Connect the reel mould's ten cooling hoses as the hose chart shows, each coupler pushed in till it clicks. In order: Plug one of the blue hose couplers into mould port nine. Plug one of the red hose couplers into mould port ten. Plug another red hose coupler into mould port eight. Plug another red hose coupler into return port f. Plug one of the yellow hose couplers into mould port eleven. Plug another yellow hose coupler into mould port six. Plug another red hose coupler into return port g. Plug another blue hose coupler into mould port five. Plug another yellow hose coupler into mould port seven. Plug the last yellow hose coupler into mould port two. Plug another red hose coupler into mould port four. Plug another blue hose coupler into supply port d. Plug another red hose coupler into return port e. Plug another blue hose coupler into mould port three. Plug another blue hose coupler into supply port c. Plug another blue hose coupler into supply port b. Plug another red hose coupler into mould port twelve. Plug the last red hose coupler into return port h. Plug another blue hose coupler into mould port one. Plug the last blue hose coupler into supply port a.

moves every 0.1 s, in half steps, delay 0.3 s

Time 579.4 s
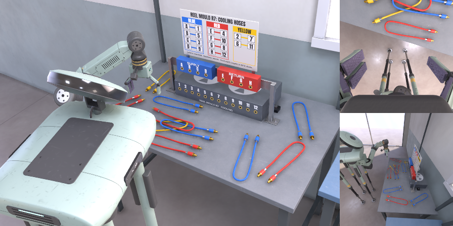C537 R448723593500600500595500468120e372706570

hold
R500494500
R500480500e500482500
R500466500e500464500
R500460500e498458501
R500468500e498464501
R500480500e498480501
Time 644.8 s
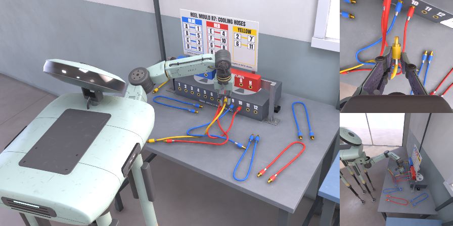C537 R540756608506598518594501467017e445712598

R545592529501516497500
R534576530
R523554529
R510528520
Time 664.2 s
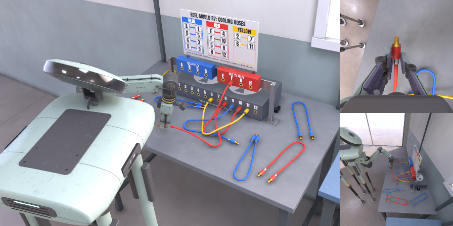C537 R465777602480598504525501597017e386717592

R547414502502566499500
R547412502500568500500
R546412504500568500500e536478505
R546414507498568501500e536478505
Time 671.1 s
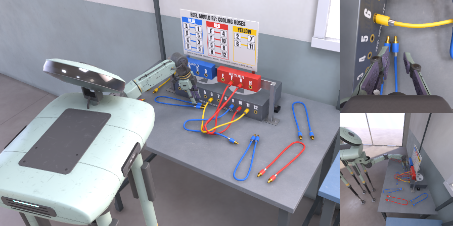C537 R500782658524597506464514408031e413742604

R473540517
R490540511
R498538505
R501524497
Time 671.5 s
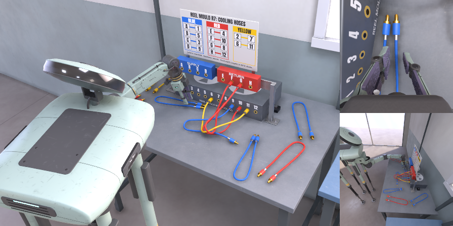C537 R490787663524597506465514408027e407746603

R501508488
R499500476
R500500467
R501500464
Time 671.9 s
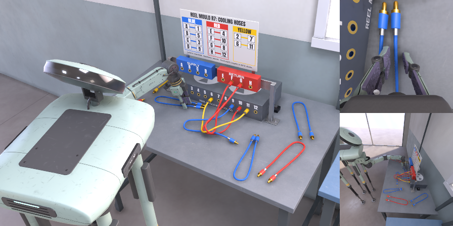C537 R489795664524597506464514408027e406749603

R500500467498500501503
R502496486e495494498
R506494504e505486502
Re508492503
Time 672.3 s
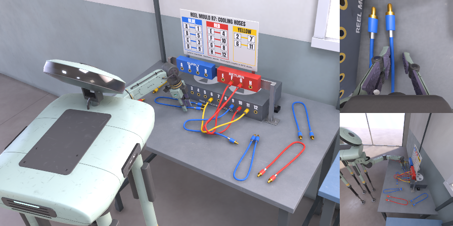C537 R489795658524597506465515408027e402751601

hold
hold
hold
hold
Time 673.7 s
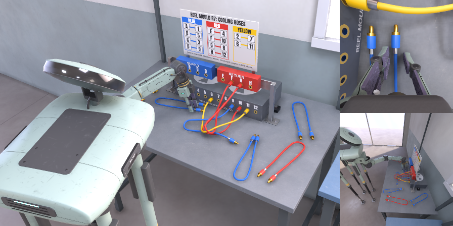C537 R498794655521598495462504407030e413749604

hold
hold
R500500500500500500470
hold
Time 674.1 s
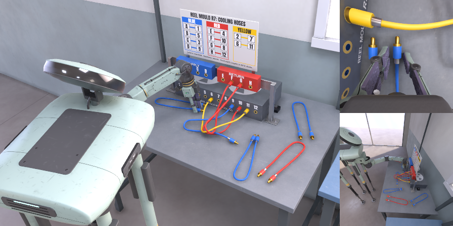C537 R503795654519598492462500408030e419748605

hold
hold
hold
hold
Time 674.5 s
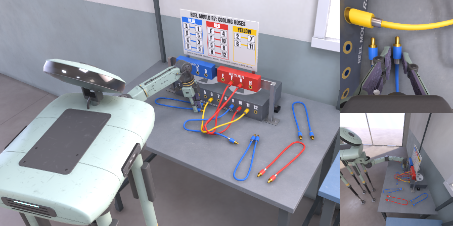C537 R503795654519598492462500408019e420748605

hold
hold
R500498500
R500482500
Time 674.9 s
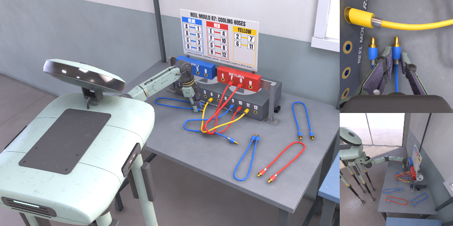C537 R503795654520598492462500408017e419748605

R500464500e497476499
R500442500e503466501
R498432501e507464501
R500438500e506468499
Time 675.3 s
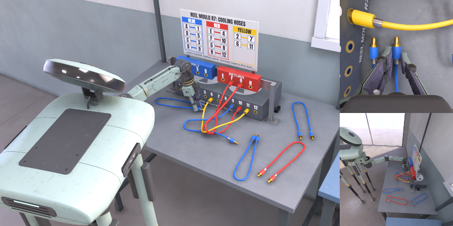C537 R503792654520598492462500408017e420748605

R500452500e506474499
R500476500e504486500
R500492500
hold
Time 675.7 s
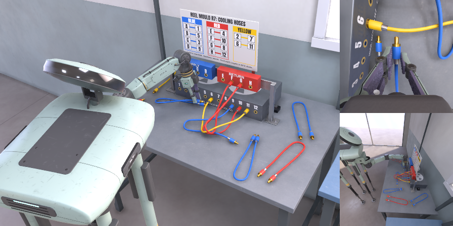C537 R502779654520598492462501408017e420740605

hold
R488480494
R474458488
R457428481
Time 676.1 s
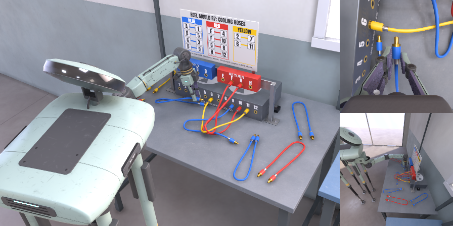C537 R502777654520598492462500408017e421739605

R446410475498498501500e455458489
R438400472498492501500e448440485
R436398469498482501500e440428476
R435398462498468501500e434430469
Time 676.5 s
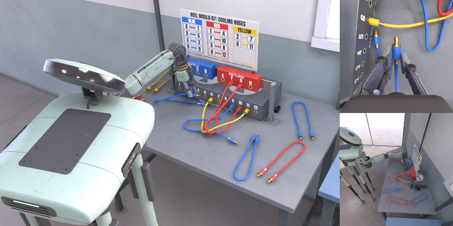C537 R496766651520598493462501408017e416736604

R436400460498454501500e437438466
R438398459498446501500e442442463
R441400460498444501500e450440460
R440398458498442501500e453436454
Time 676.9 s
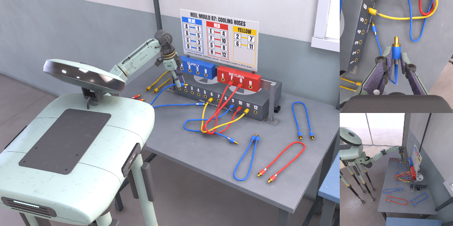C537 R482745644521598496479501402017e403722600

R441400460498442501500e461436450
R442396459498440501500e468432447
R444398458498440501500e477440453
R444398458500440500500
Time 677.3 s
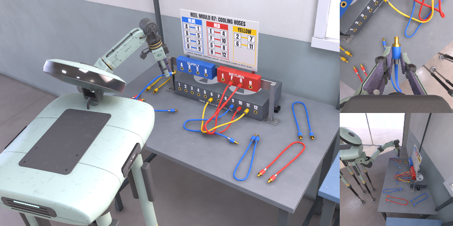C537 R469723635521598505521500402017e391709591

R446404462500442500500
R457426472498444501500
R482462486498452501500
R524518513498472501500
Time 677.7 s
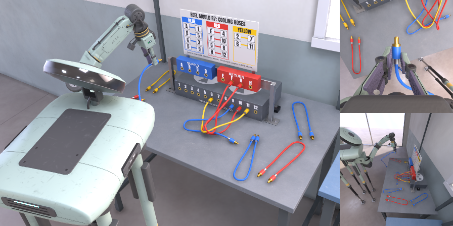C537 R457701626517598514561500421017e385696580

R558566532
R567594539
R564602536502500499500
R559600531e515538535
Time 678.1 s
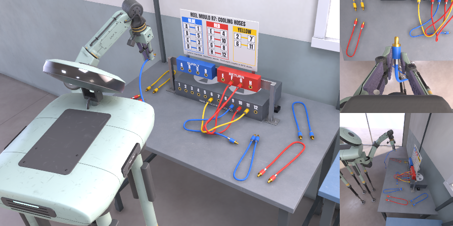C537 R457698625513598517581500441017e385689575

R562604532e521536534
R562604532e526538536
R562606532e530542539
R560602533e533542537
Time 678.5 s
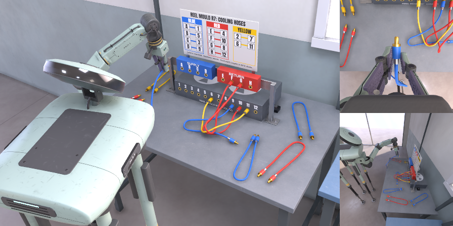C537 R470720633512598517581500442017e390697584

R560604533e538546537
R560604533e542548536
R563604534e547546533
R560602533e548548530
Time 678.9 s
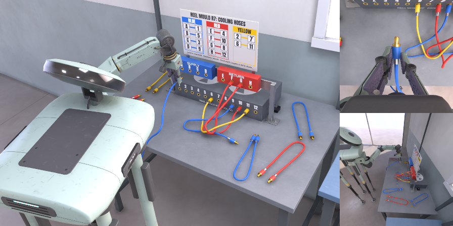C537 R484742640512598517581500441017e396705592

R560602533e551552529
R554600534e550550525
R550594534e548550521
R535572532e538540515
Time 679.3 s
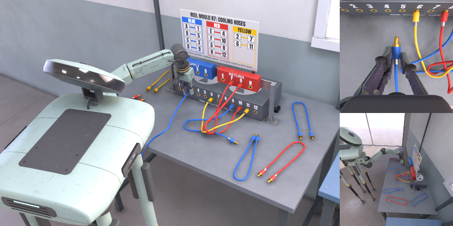C537 R497764647512598517581500441017e406716599

R524552526e529532510
R510526515e516516506
R503508505e505502502
hold
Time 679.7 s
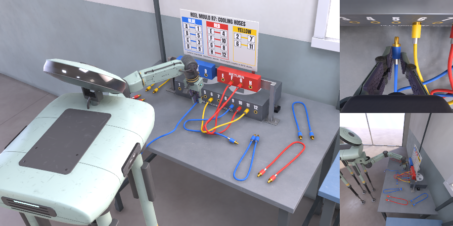C537 R506783654512598517581500441017e417726603

hold
hold
hold
hold
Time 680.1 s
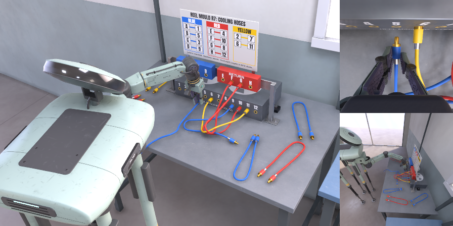C537 R507785655513598517581500441017e418728604

hold
hold
hold
hold
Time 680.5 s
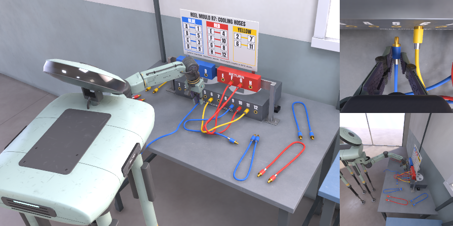C537 R507785655512598517581500441017e418728604

hold
hold
hold
hold
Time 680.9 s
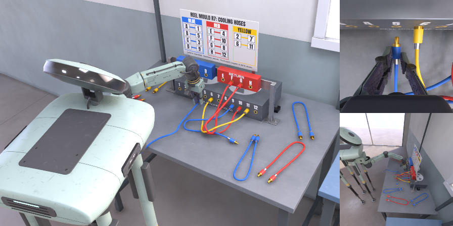C537 R507785655512598517581500441017e418728604

hold
R507498510
R512498521498498501500
R514500520
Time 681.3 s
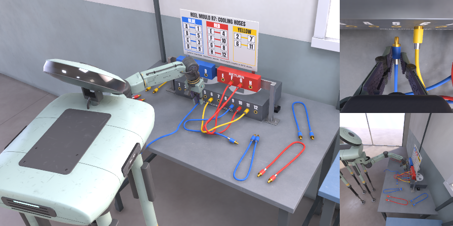C537 R507785655512598517581500441017e418728604

R513500518
R514498520504500498500
R515500522505500497500
R517500525507500497500
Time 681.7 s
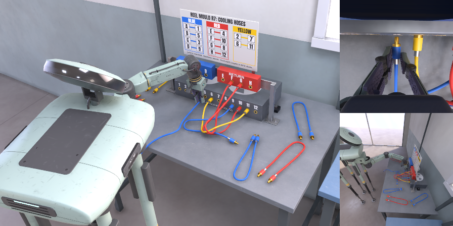C537 R509785658512598516581500442017e423728604

R517498527
hold
R511498519
R511498519508500494500
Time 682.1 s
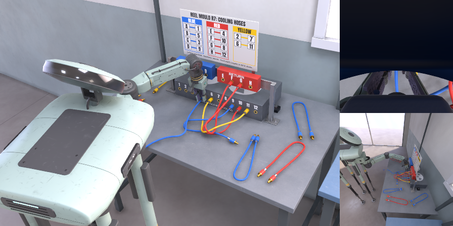C537 R511785661512598517581500442017e426729604

hold
hold
hold
hold
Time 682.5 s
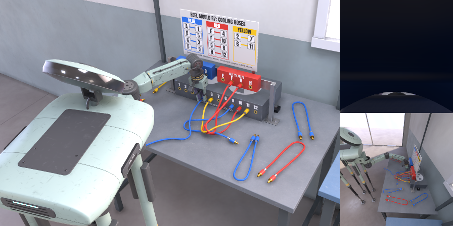C537 R512785661512598517581500442017e428730604

hold
R505498511505500496500
R501498502502500499514
R500498500
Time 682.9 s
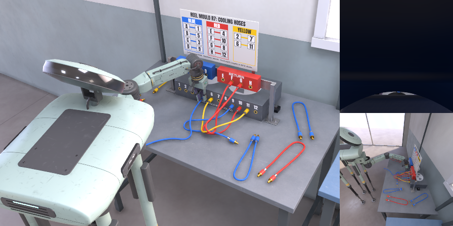C537 R512785661512598516581500442017e428730604

R500500500502500499500
hold
hold
hold
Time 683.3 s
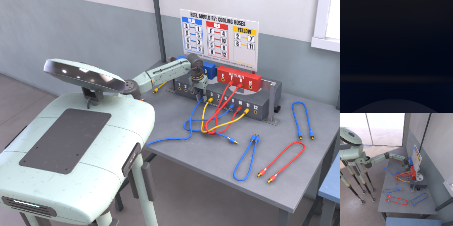C537 R512784661511598517581500442023e428730604

R500496500
R499478498e498482496
R494460492
R475454466
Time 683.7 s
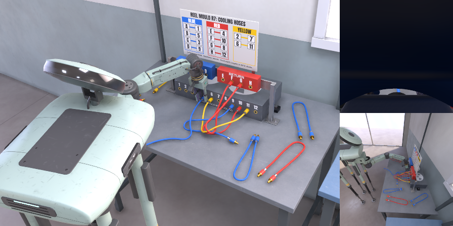C537 R512785661512598517581500442031e427730604

R454460436
R440474416e405472483
R435486407e403476478
R433492403e407480474
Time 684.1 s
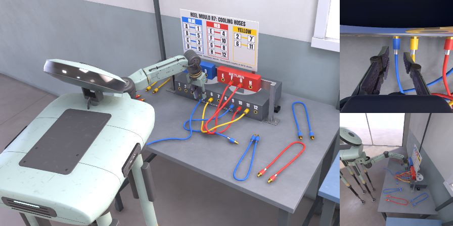C537 R508777656512598517581500442031e424725604

R432492404e409484468
R431492402e415488466
R434492405e420488463
R440490416e431488462
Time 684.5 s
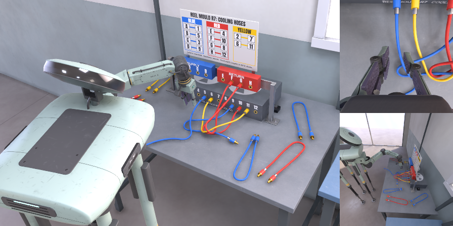C537 R494773637512598518581501442031e403720599

R454488438e450492471
R499490498e502496499
R539492554e548498526
R549496565e557502530
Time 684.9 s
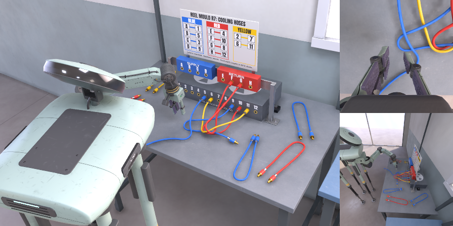C537 R480771618512598518581501442031e386717591

R537498549e544502521
R519498526
hold
hold
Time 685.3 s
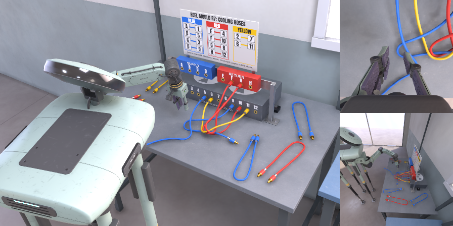C537 R487770627512598517581500442031e391717594

hold
B501501499
B503505497
B506510494
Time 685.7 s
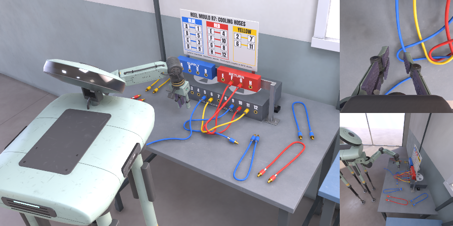C537 R488770629512598517581500442031e394717595

B510516491
B514521487
B517526484
B519530482
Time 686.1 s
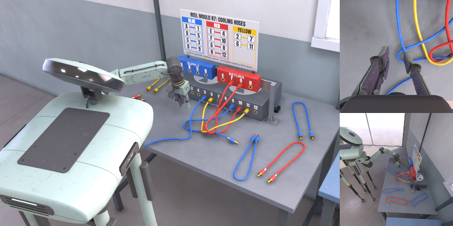C537 R488769630512598517581500441031e394717597

B522533480
B524536477
B526539476
B527540476
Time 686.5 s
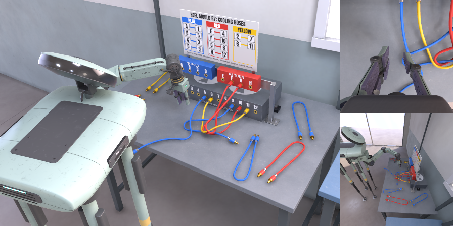C537 R488769637513598516578500437031e392717608

R500498500 B528542475
B528542474
B527541474
B527540475
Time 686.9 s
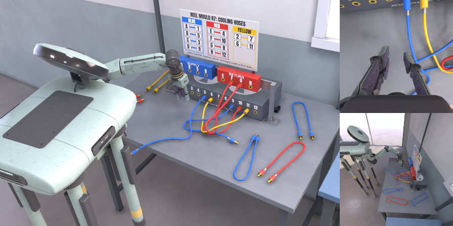C537 R488769647514598515573500431031e391717624

B526539476
B524536478
B522533479
B519529482
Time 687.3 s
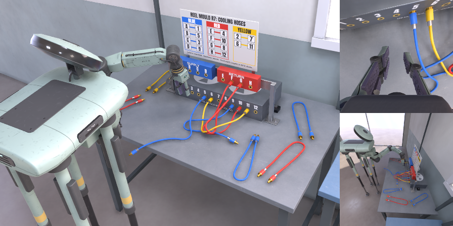C537 R490769658515598514567500426031e390717643

B516525485
B513521487
B510516490
B507511493
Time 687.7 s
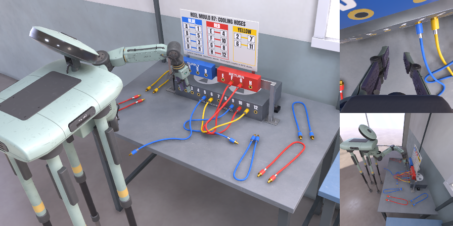C537 R491770666516598513563500422031e391717658

hold
hold
hold
hold
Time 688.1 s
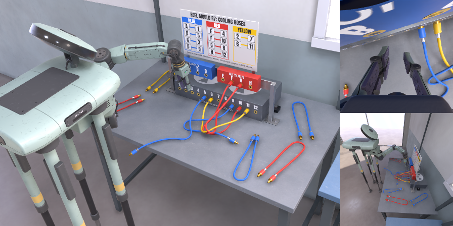C537 R492769670516598513561500420031e392717665

hold
R487502504500514500500
R474504510500530500500
R455506517500548500500
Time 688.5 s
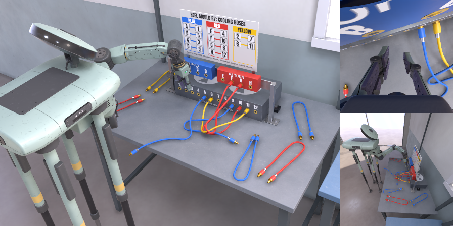C537 R492769669516598513561500420031e392717665

R444508522500560500500e437536497
R436510524500568500500e435536494
R436510524500572500500e441540493
R434510525500572500500e447542492
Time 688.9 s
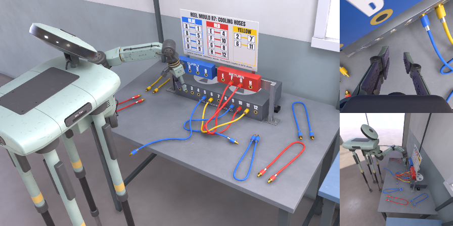C537 R485770672519598508537501407031e386721665

R434510525498572501500e455536490
R433510526499574503500e462528490
R434510525501572502500
R434510525500572500500
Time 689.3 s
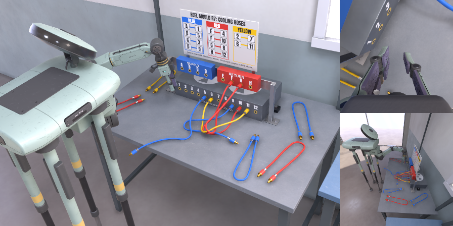C537 R471773678521598497486500401031e372730664

R433510526500574500500e476522492
R434508525501572502500e480506492
R433510526501574502500e476484487
R433510526500574500500e478466486
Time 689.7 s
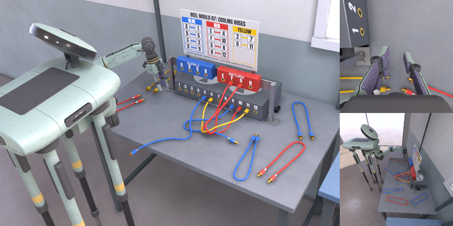C537 R457775683517598487437500423031e365737662

R433508526500572500500e483462488
R440508531501572502500e490458489
R448512540501572502500e503470496
R471512556500566500500e527476509
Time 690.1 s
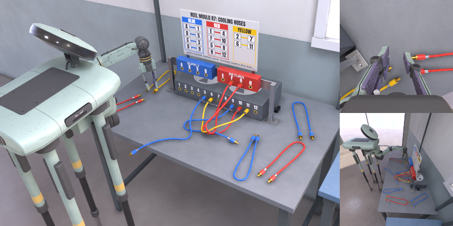C537 R442777689507598480406500467031e360734659

R495512569500558500500e550482520
R510510575503552501500e564492527
R517510576503550501500e568504527
R517508567502542499500e565506524
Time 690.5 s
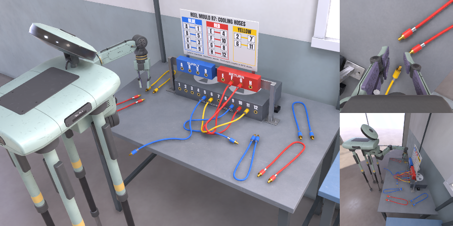C537 R433779699497598479401500517031e361728659

R515508555502534499500e553504517
R508506531503520501500
hold
hold
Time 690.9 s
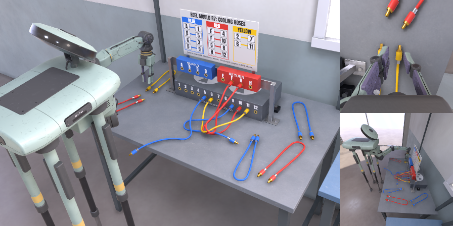C537 R436781715490598481413501549031e375727664

hold
hold
hold
R502516504499498498500
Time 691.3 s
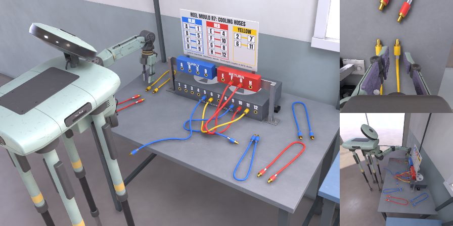C537 R437781717489598482415500553031e379728665

R501536506
R501550506502498499500
R503548505502498499500
R501542502
R500532500
